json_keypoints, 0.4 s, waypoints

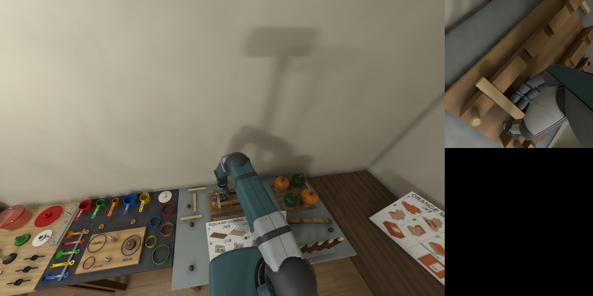R 549 154 69, -21 56 -80, -3 -82 -57, 28, tips 15 25 125, 24 68 125, 6 68 126. Base. Camera 23 167 1033, 73 -6 -68, -8 -100 0
{"arm": {"points": [573.9, 86.4, 165.5, 549.7, 173.5, 83.1, 548.4, 134.3, 55.9], "thumb": [14.8, 25.3, 124.5], "index": [24.0, 67.9, 125.3], "middle": [6.4, 68.1, 125.5]}, "base": [0.0, 0.0, 0.000]}

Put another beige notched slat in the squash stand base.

{"arm": {"points": [573.9, 81.0, 165.9, 550.4, 168.4, 83.5, 548.8, 129.0, 56.1], "thumb": [15.0, 24.9, 124.6], "index": [24.0, 68.3, 125.2], "middle": [6.3, 67.9, 125.5]}}
